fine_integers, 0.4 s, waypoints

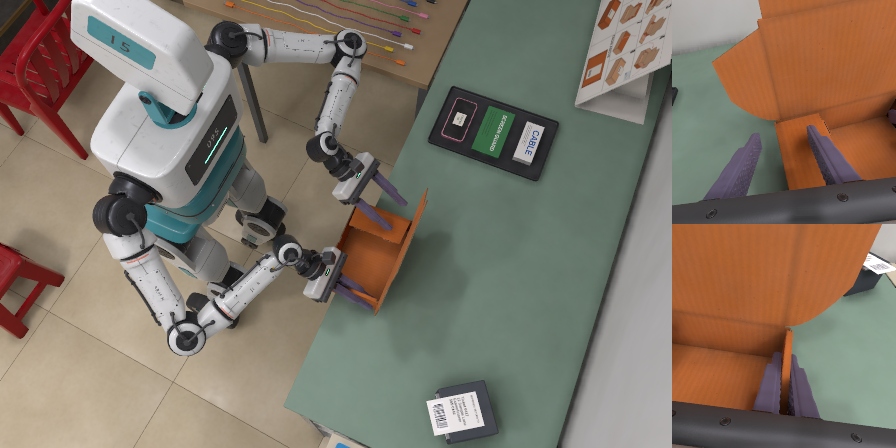R 578 -120 889, 79 1 -62, 2 -100 0, 8. L 552 100 951, 77 -9 -63, -11 -99 0, 65. Base. Camera 738 -504 2422, -19 33 -93, 91 42 -4
57786,-12022,88920,-28209,-308,-13725,850,55226,9994,95128,27846,-1580,13337,6539,0,0,0

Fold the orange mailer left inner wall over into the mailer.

57662,-11785,88832,-28116,-489,-13666,0,56933,10606,90487,28324,491,13965,6542,-2,-10,-3
